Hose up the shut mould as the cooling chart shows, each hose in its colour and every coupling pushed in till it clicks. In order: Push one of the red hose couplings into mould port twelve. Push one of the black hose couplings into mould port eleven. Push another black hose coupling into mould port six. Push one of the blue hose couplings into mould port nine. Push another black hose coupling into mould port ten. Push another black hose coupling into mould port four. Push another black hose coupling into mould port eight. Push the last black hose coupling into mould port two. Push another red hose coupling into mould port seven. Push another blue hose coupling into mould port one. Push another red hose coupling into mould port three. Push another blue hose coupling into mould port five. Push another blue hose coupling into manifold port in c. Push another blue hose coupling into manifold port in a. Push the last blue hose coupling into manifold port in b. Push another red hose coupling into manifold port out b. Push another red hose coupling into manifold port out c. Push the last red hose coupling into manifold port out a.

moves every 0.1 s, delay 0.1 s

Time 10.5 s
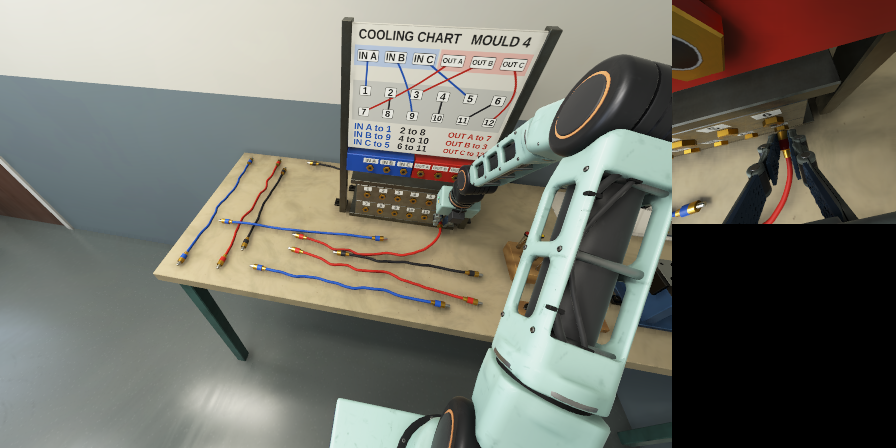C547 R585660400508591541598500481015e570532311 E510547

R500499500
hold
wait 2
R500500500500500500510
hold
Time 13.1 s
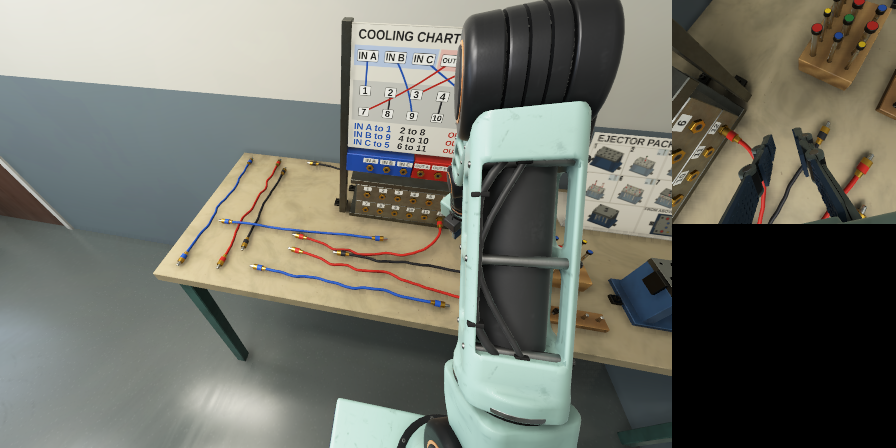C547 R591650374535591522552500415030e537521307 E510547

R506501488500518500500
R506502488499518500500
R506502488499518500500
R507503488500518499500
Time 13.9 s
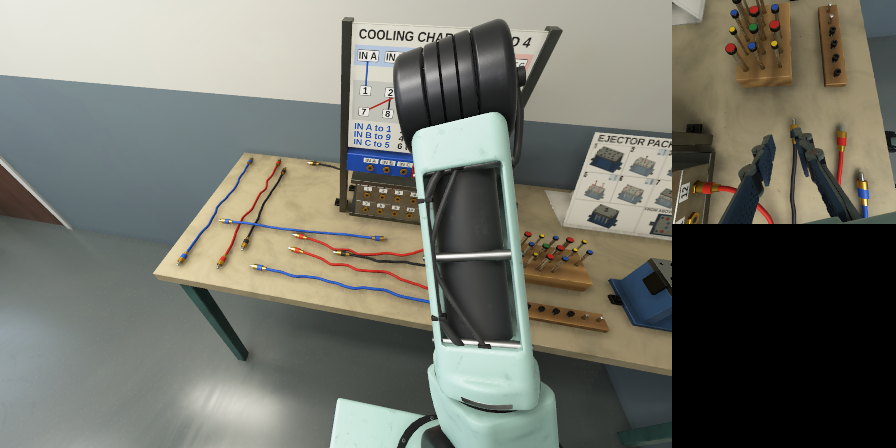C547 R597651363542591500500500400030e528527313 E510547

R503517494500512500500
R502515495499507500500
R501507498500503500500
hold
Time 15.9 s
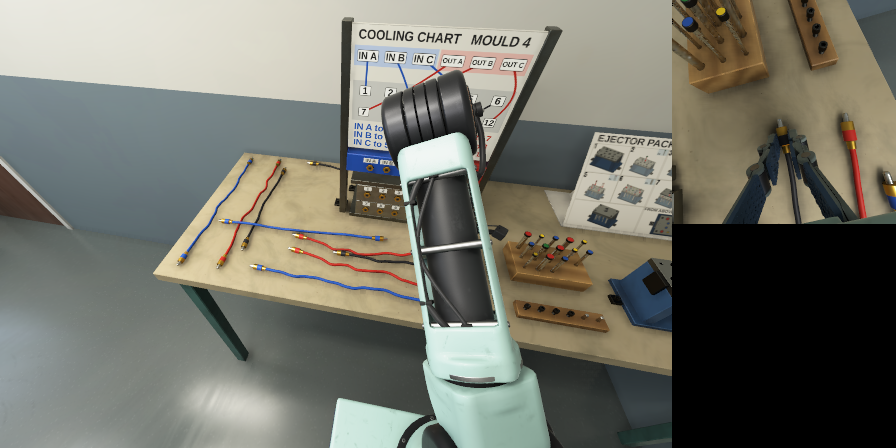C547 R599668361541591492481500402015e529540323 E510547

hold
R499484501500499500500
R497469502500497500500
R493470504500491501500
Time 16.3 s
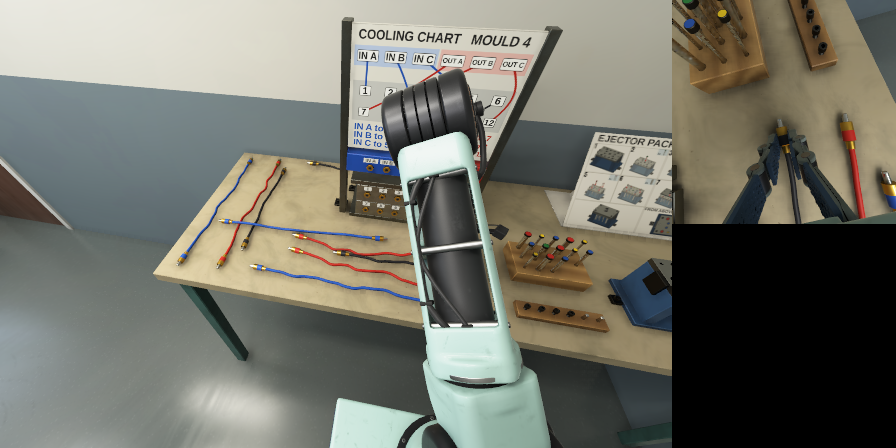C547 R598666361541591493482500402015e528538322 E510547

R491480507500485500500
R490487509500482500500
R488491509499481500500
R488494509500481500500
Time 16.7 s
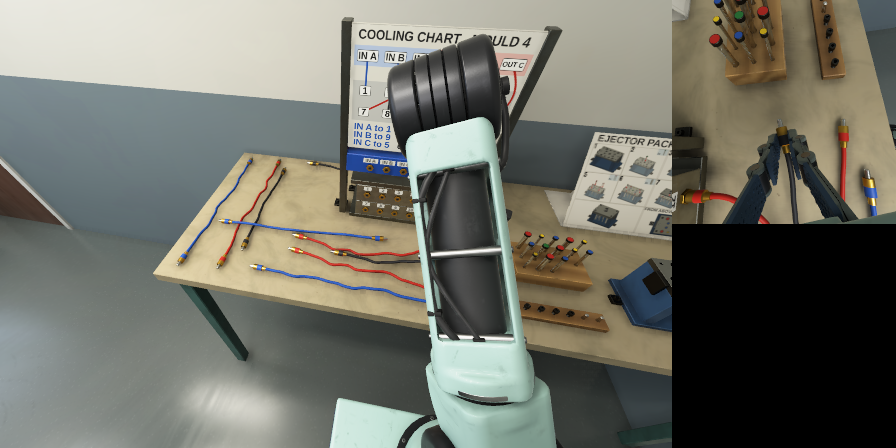C547 R595656364541591501501500400015e528529314 E510547

R488495510500482500500
R487496510500482500500
R487497510500482500500
R487498510500481501500
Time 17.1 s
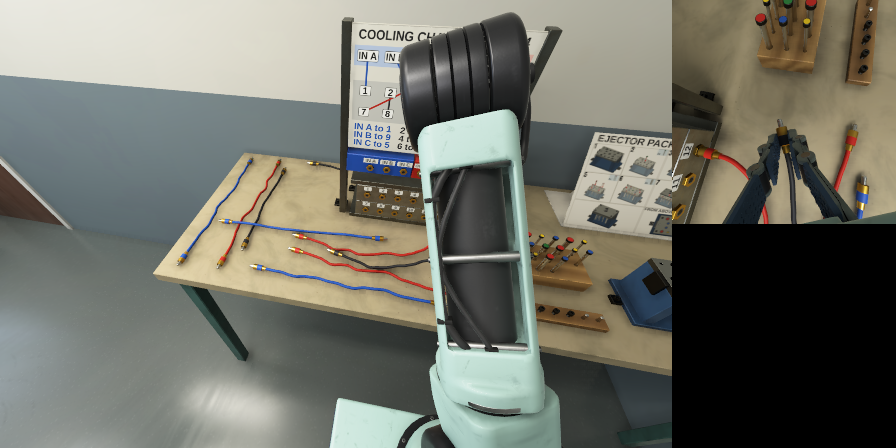C547 R589654368540591512529500404015e529525310 E510547

R487498510500482501500
R487499511500482500500
R486500511500481500500
R487500510500481500500
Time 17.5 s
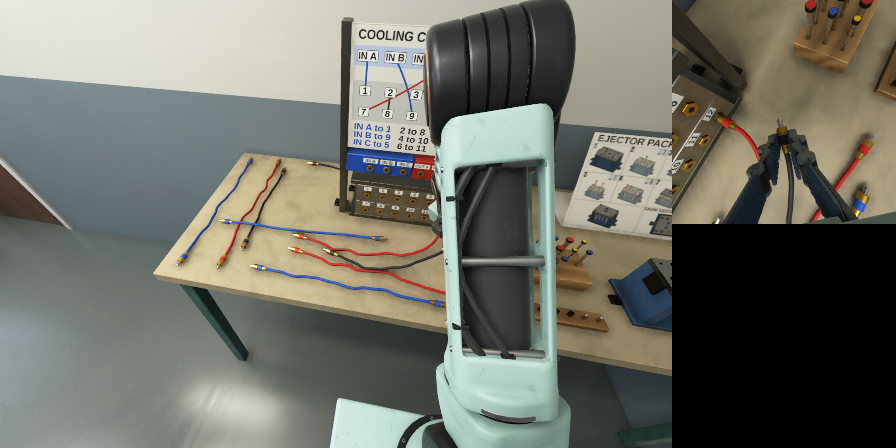C547 R584653373535591523555500416015e532522307 E510547

R488499511500482501500
R488500511500482501500
R488501512500482500500
R488502512501482500500
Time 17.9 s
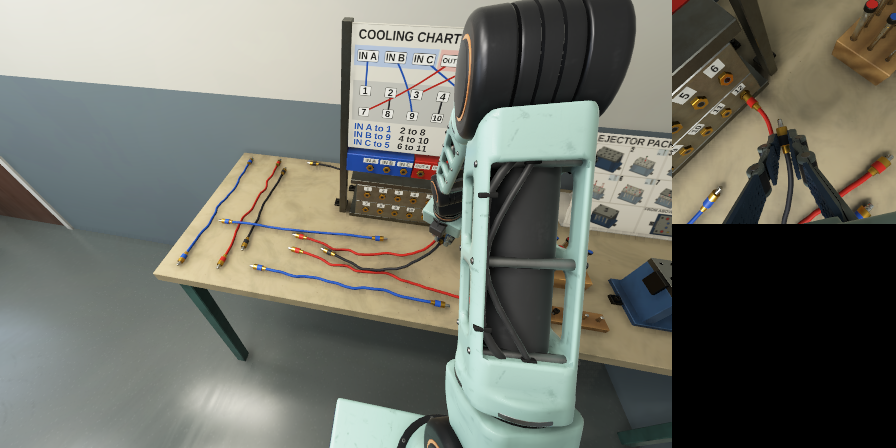C547 R578653377527591531576500435015e539520306 E510547

R489502513500481500500
R491502513500481501500
R492504514500482501500
R493507517500483500500
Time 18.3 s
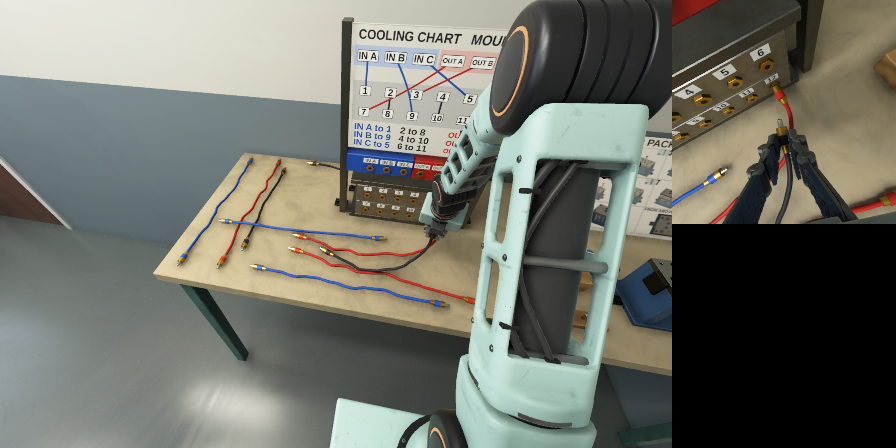C547 R574654383517591537591500459015e548520305 E510547

R494510520500484500500
R498512521500490501500
R502512519
R501507511
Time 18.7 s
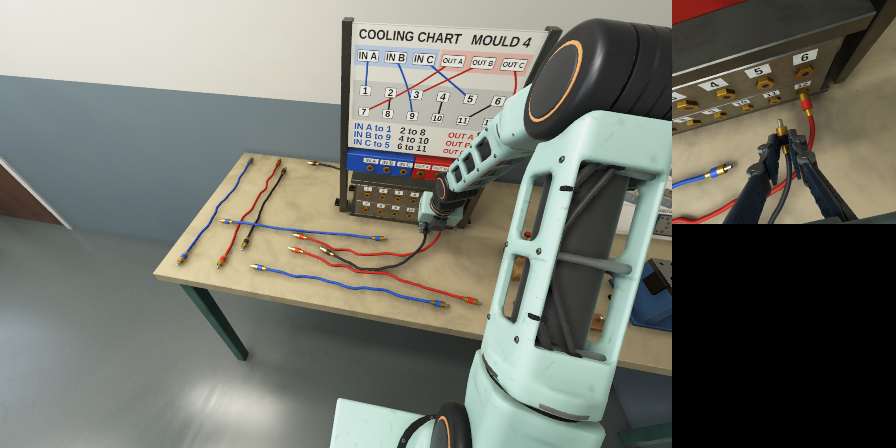C547 R571658391508592539598500479015e559525309 E510547

R500502503
hold
hold
R502500503501499499500
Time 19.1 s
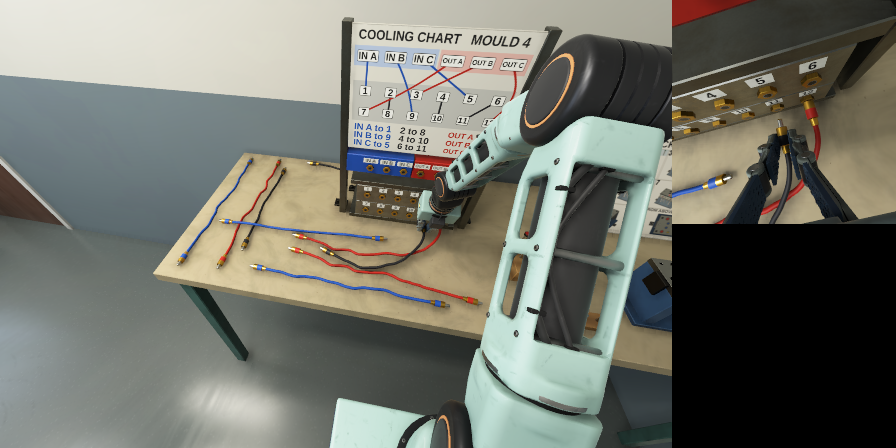C547 R572660394508591540598501480015e560528311 E510547

R503499507501498499500
R503499509
R503500509
R502499510501500500500
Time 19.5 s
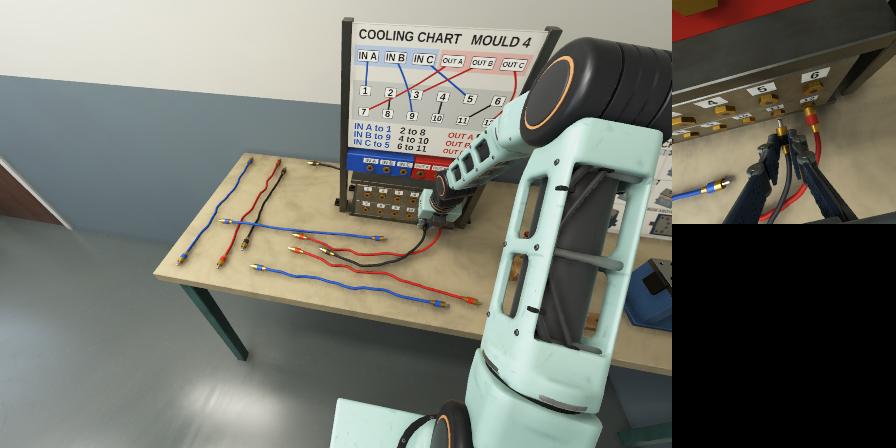C547 R573660397508591541598500481015e561529312 E510547

R501498513503500500500
R502497516504500500500
R503496519505500500500
R503495522506500499500
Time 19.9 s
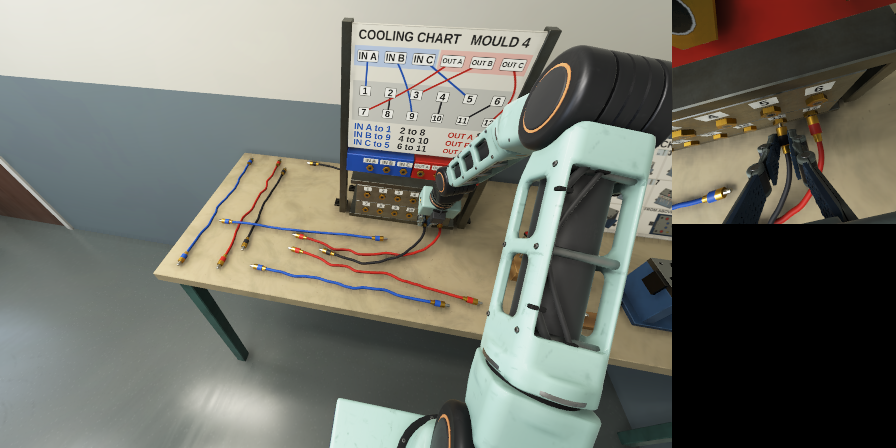C547 R573660400507591541598500481015e562530314 E510547

R503494526507499499500
R503493526
R503493524
R503493523508500499500
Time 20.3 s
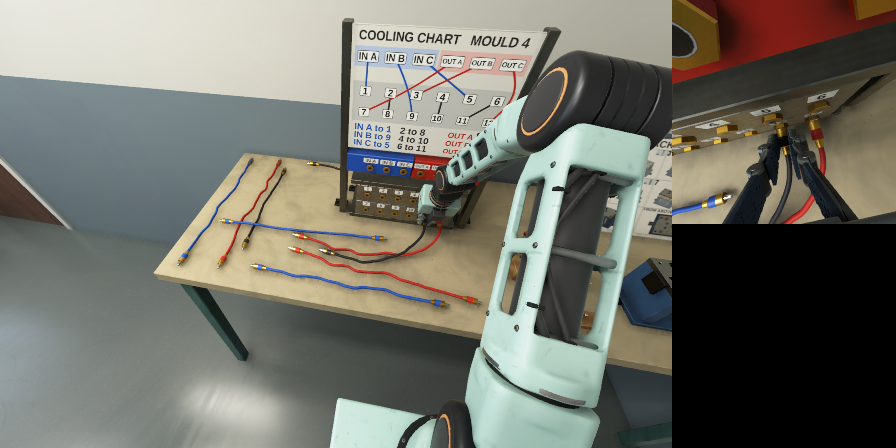C547 R574660403507591541598501481015e563532315 E510547

R503493521507500499500
R502495515504499499500
R501497508502499500500
R500499502500499500500
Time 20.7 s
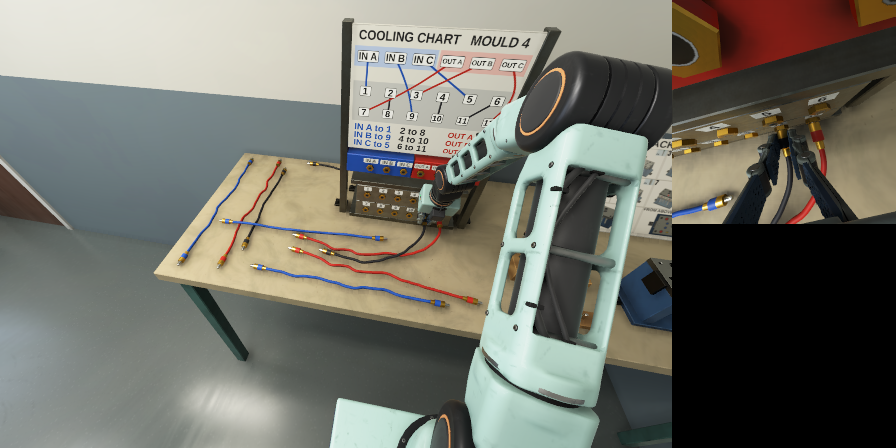C547 R574660403508591542598500481015e562532315 E510547

R500500496499499500500
R500500495
R500500495499500500500
hold
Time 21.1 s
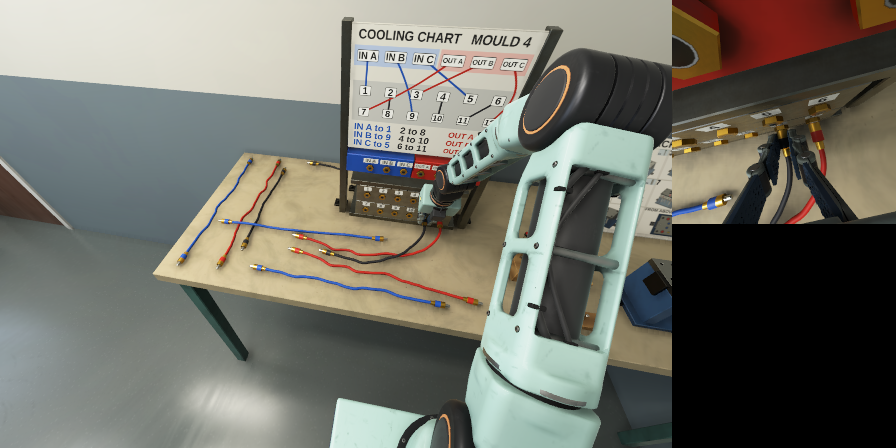C547 R574660402507591541598500482015e562531313 E510547

hold
R500499499500500500500
hold
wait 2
R500500500
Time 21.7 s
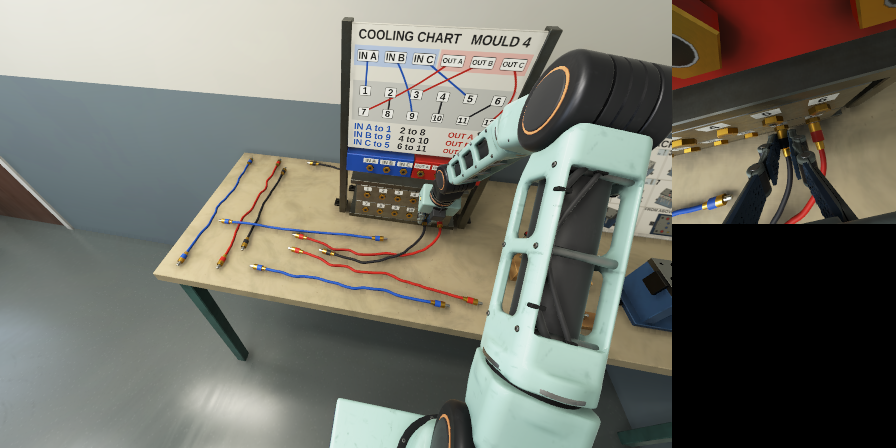C547 R574660402507591541598500482015e562531314 E510547

hold
hold
hold
R500500500500500500510
hold
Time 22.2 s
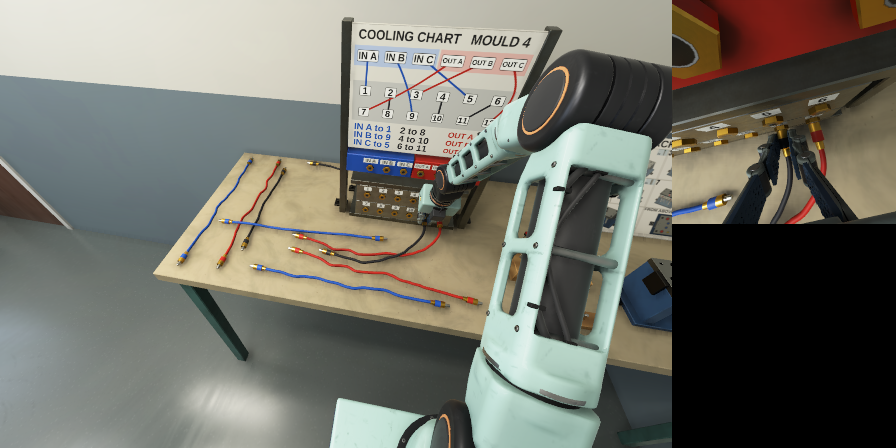C547 R574660402507591541598500482015e563531314 E510547

hold
hold
R499497497
R495488485498500500500
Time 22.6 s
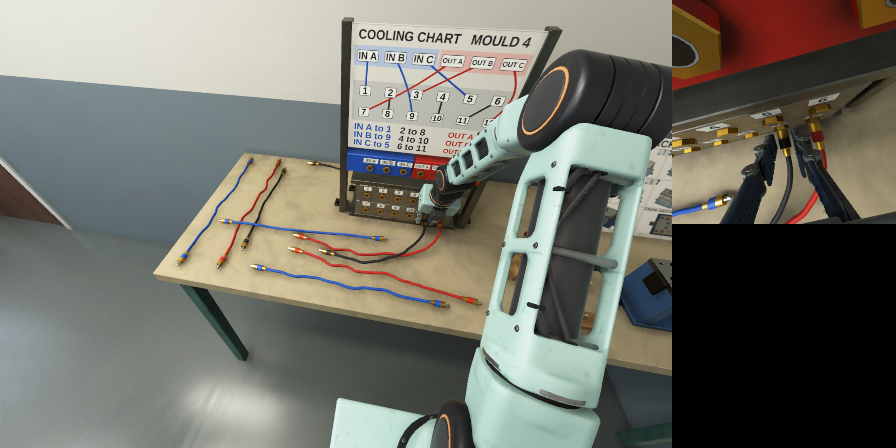C547 R574660402507591541598500482025e563531314 E510547

R489479475498499500500
R477478475500494500500
R467483479500488500500
R466491485499484500500
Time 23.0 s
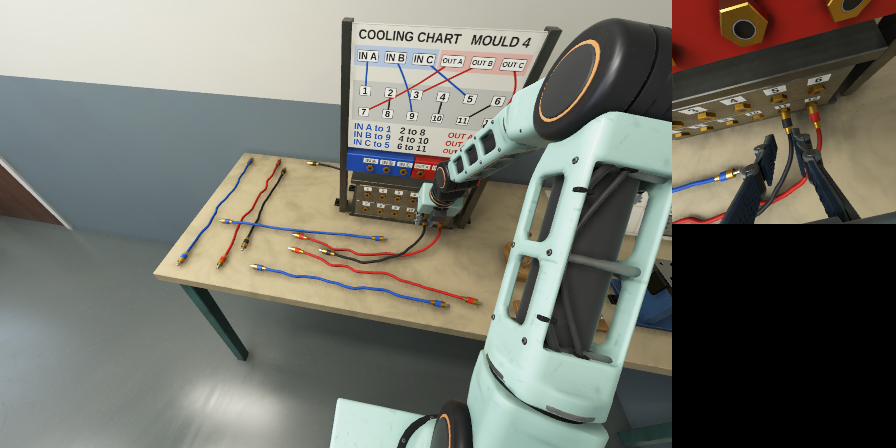C547 R568652394506591541599500485025e560523307 E510547

R468495490499482500505
R469498493500482500500
R469499494500482500500
R469500494500481500500
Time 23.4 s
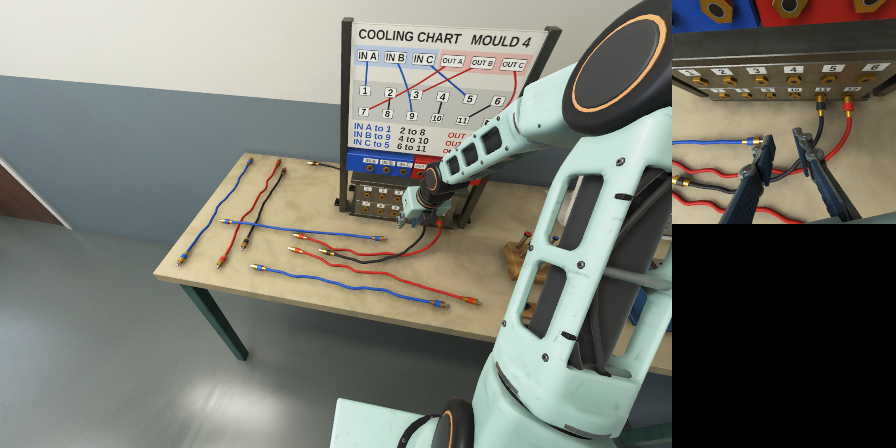C547 R554649389496591541599500511030e562520301 E510547

R469501494500481501500
R469500494500482501500
R468500494500482501500
R468500494500482500500
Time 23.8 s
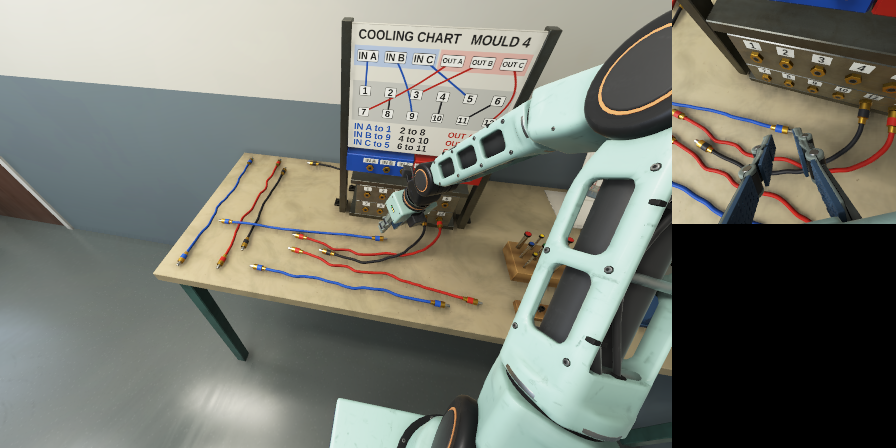C547 R540649386485591538593500538030e567522301 E510547

R470500495500481500500
R469500494500481501500
R470501494500482501500
R469501494500482500500
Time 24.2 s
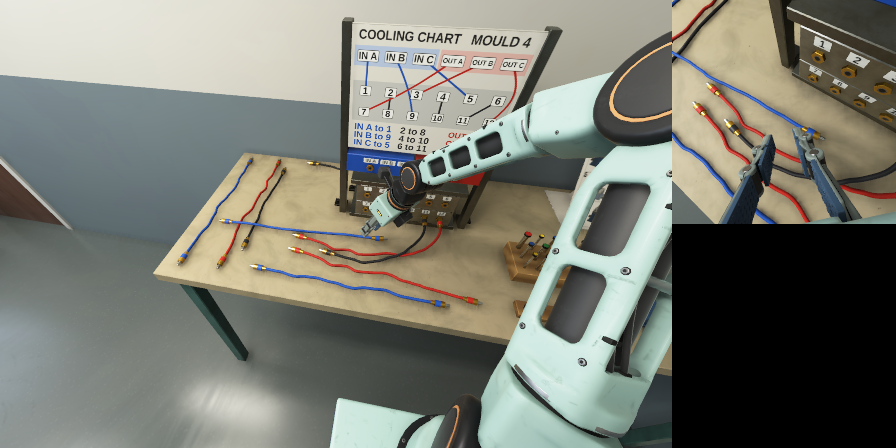C547 R526649383474591532578500562030e572525303 E510547

R468501494500482500500
R468501494500482500500
R469502494500482501500
R468505493500482501500
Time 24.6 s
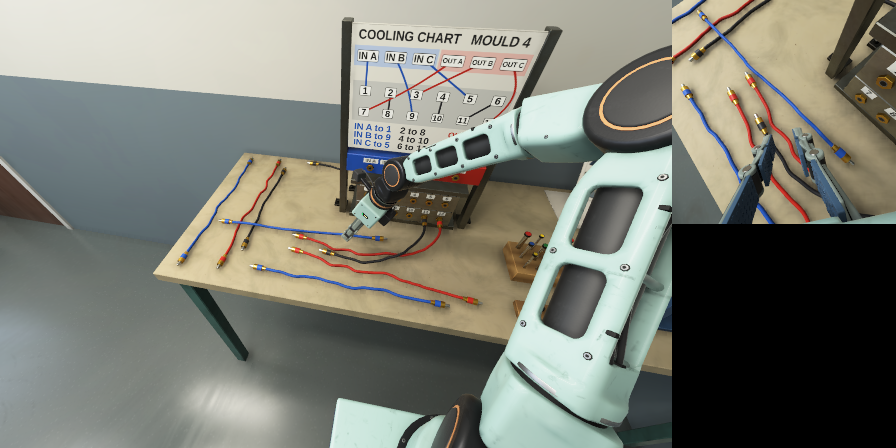C547 R513650381467591524558499581030e574530308 E510547

R470508494500483500500
R476515495500488500500
R485519497500494500500
R493514498
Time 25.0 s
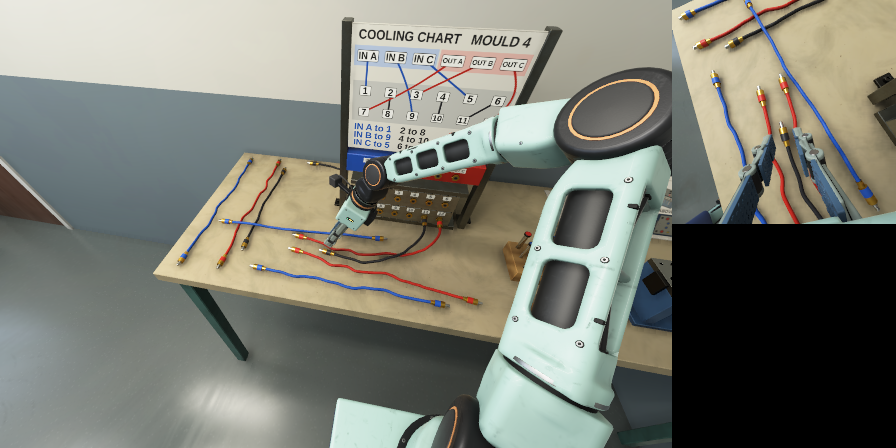C547 R500654378462591515537500593030e574538315 E510547

hold
hold
hold
R502511501500500500493
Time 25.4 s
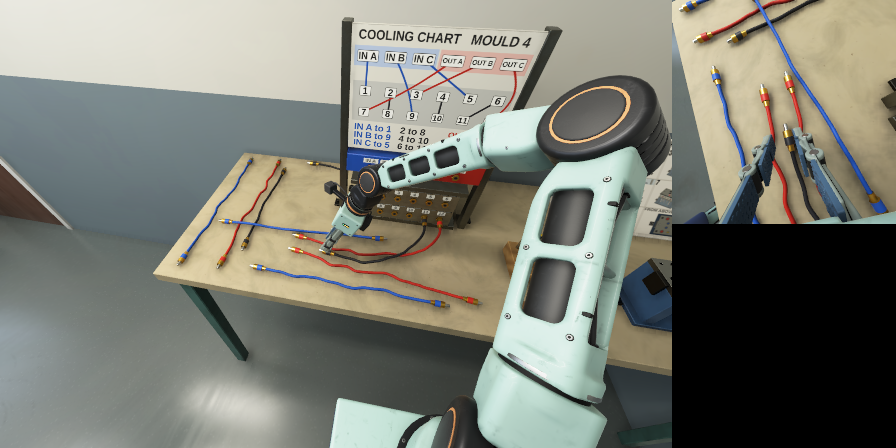C547 R498657378462591515536500593030e573540317 E510547

R502522502500499500500e503516510
R501523502
R501517500
R501509496
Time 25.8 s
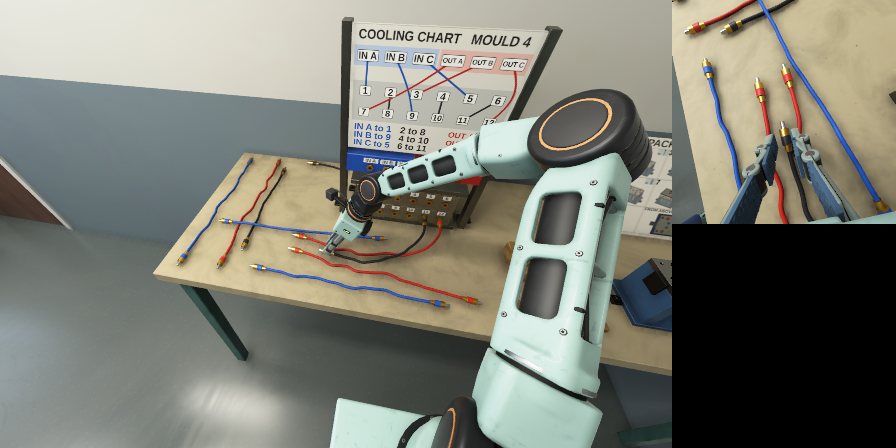C547 R499664378461591514535500594023e573544320 E510547

R501504494
R501504496
R500506498
R500505499
